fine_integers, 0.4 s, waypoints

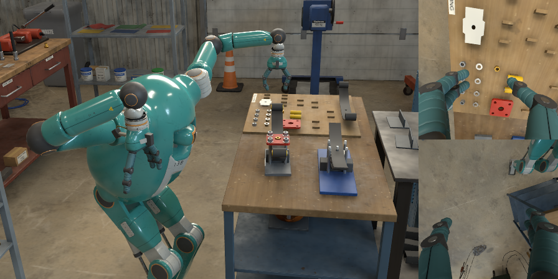R 269 -460 231, 0 0 -100, 0 100 0, 126, tips 0 -75 146, 12 74 147, -12 74 147. L 278 662 139, -1 -1 -100, 94 35 -1, 67, tips 0 43 146, 12 -41 147, -12 -41 147. Base. Camera 990 -1467 886, -41 81 -41, 90 43 -4
26896,-45959,23137,-19,-31413,-20,12610,0,-7490,14558,1151,7365,14673,-1151,7365,14673,27753,66216,13860,-17838,-25793,226,6689,0,4256,14573,1151,-4136,14663,-1152,-4149,14699,0,0,0

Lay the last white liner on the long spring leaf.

26920,-45945,23193,-19,-31416,-12,12610,0,-7487,14560,1151,7360,14675,-1152,7360,14675,19359,74149,7527,-18755,-24960,203,6664,0,4262,14590,1151,-4137,14692,-1152,-4186,14701,-1,10,-1
